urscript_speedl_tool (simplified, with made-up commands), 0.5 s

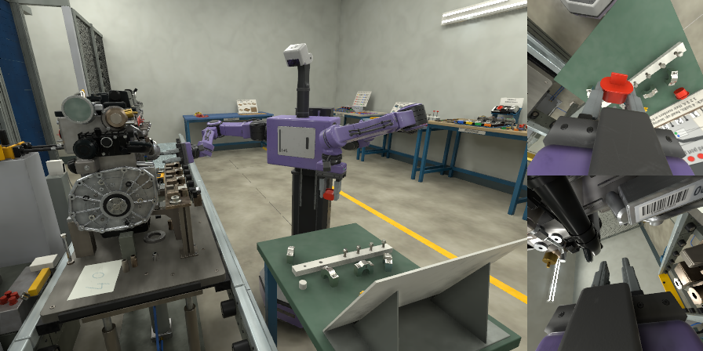R -427 279 1159, -66 -1 -75, 12 99 -11, 26. L 233 377 936, 0 100 0, 83 0 -56, 41. Base. Camera 587, -1 30 95, 100 2 0

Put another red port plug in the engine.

right: speedl(in_tool([-0.277, 0.010, 0.001, -0.13, -0.60, -0.11]), a=5)
right: rq_move(185)
left: speedl(in_tool([-0.035, -0.019, -0.044, 0.00, 0.00, -0.60]), a=5)
left: rq_move(171)
set_base([0.000, 0.000, 0.000])
